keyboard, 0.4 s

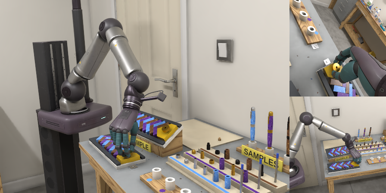R -70 390 938, 0 100 0, -47 0 -88, 21, tips 15 28 124, 24 64 126, 6 65 125, -10 40 65, -21 39 59. Base. Camera 1295, -1 22 98, 100 4 0

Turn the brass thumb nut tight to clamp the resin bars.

> a1 s1 e17 x17 thumb 2 14 -7 index -1 -9 -4 middle -1 -8 -5 ring 0 0 -3 little 1 1 -2
